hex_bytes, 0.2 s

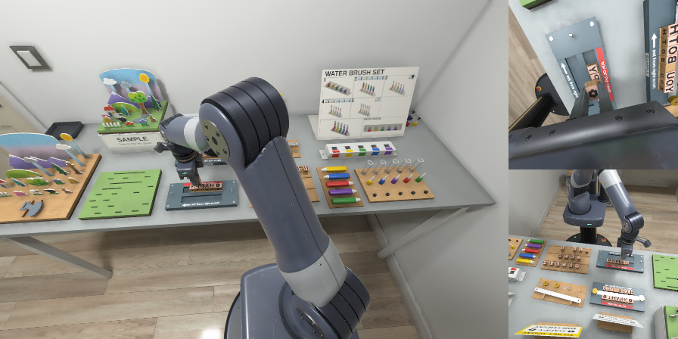R -205 590 426, 0 100 0, -7 0 100, 19. Base. Camera 685, 0 78 62, 100 0 0

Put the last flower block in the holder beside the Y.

9F7836877800800800FFE800800800
